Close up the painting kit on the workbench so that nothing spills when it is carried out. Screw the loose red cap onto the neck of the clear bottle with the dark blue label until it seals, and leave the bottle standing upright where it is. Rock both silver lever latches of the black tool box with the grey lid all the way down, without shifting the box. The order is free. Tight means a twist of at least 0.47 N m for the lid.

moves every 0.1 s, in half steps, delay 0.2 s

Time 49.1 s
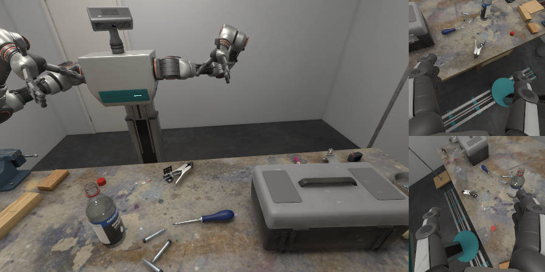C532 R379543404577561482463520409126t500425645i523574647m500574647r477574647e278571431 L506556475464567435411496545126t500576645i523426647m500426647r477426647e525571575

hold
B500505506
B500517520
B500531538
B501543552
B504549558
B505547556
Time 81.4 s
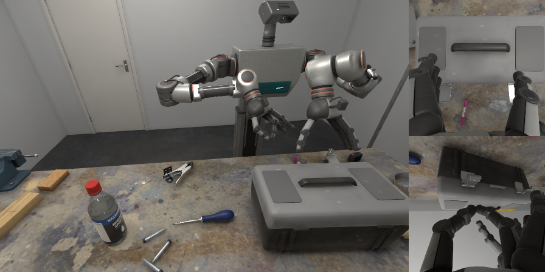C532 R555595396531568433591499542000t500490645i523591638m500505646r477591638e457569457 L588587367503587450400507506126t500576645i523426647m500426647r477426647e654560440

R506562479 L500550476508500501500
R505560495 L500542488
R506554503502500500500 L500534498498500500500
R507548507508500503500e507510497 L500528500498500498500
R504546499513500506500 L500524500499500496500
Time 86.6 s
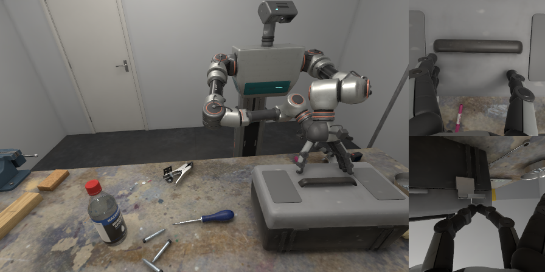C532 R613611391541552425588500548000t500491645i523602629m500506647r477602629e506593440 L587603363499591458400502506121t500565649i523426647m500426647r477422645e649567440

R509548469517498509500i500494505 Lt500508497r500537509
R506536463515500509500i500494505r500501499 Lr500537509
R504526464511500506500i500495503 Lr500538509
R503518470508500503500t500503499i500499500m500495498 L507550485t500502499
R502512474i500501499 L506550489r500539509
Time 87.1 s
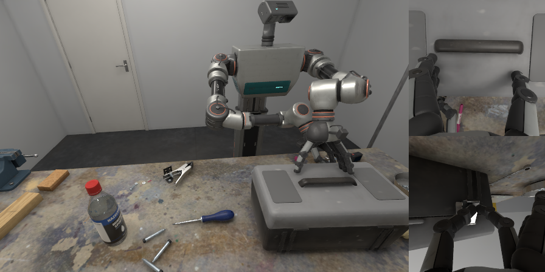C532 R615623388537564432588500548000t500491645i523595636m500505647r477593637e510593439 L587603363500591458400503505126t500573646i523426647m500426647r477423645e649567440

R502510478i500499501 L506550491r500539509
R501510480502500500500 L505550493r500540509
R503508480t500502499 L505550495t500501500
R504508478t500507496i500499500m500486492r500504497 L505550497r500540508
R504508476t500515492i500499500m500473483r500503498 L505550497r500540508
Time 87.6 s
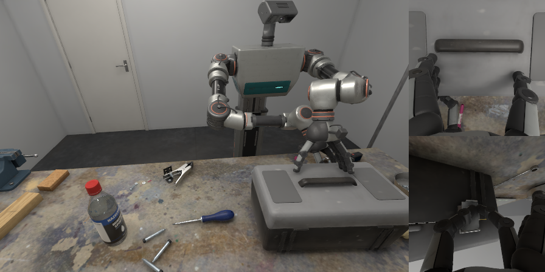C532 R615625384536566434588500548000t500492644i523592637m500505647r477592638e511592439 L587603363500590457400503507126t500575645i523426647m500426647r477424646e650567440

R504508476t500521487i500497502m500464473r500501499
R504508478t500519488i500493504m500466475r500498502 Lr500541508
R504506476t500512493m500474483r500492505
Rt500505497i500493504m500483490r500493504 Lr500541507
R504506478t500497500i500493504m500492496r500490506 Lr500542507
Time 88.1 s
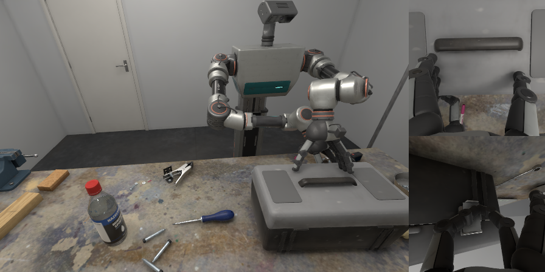C532 R615626382536567435588500548000t500495642i523589640m500505646r477593637e511592439 L587603364499590457400504509126t500576645i523426647m500426647r477424646e651568440

Rt500494501i500493503m500496498r500501500
Rt500503497i500498501m500482490r500508495
R503504480t500510494i500502499m500472482r500512492
R502498502t500502498i500507497m500482489r500509494 L502546488
R503488533t500477505i500514492m500512502r500513491 L503538484
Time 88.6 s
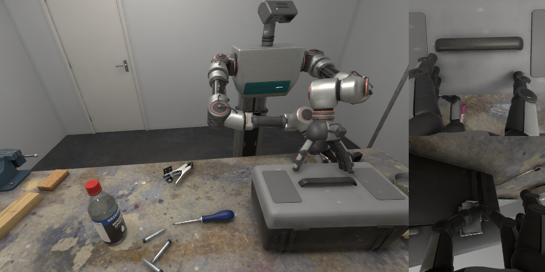C532 R615626382536567435588500548000t500495640i523578645m500507646r477583644e512592439 L588603364499590456401504509126t500576645i523426647m500426647r477426647e651568440

R502474561t500456505i500517489m500542504 L502518488498494524500
R500458573t500458504i500516488m500546504e493486495 L501494494493496519500r500541506
R499452567t500465501i500512491m500538501r500505496 L496462512486498514500
R499450559t500481499m500518498r500504497 L493434531483500505500r500525502
R500454551t500491499m500506498r500504497 L496422548482498499500r500484499
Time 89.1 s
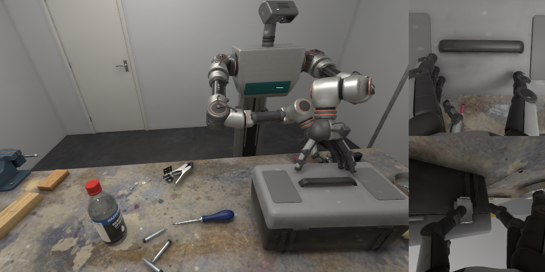C532 R615620394536566434588500548051t500465645i523596635m500534650r477595635e510591438 L589601363499590456400502506126t500576645i523426647m500426647r477441651e652567440

R501460543t500498500m500501499 L499428559485498495500r500471497
R502478527m500499499r500504496 L500446551489498494500r500468495e516482501
Rt500501500 L500462536491498494500r500477494e506490501
Rt500501500m500498499r500504496 L499480520e504492499
Rt500501500r500502498 L499494508498500498500
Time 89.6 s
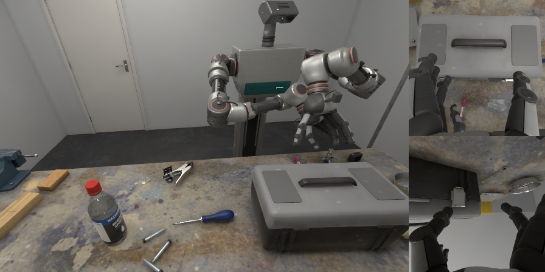C532 R615609406536566434588500548085t500448644i523603629m500551648r477599633e511587437 L588583375501582443400505505126t500576645i523426647m500426647r477439651e659561440

hold
Rt500501500
Rr500502498
Rt500502501m500499500
hold
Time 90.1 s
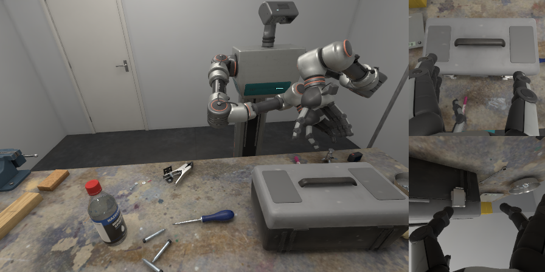C532 R615609406536567435588500548082t500449644i523603629m500548647r477597634e511587437 L588580378503580441400507504126t500576645i523426647m500426647r477427647e660560440

L500502498
R500502500t500501500
hold
hold
hold
hold
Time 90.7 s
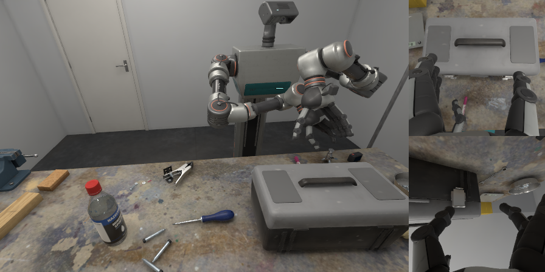C532 R615609406536566435588500548079t500451645i523603629m500548647r477596635e511588437 L588580378503580441400507504126t500576645i523426647m500426647r477427647e660560440

hold
hold
hold
hold
hold
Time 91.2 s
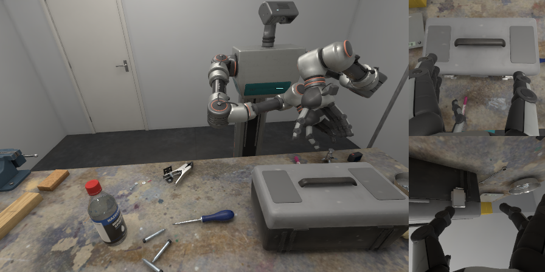C532 R615609406536566435588500548079t500451645i523603629m500548647r477596635e511588437 L588580378503580441400507504126t500576645i523426647m500426647r477427647e660560440

done
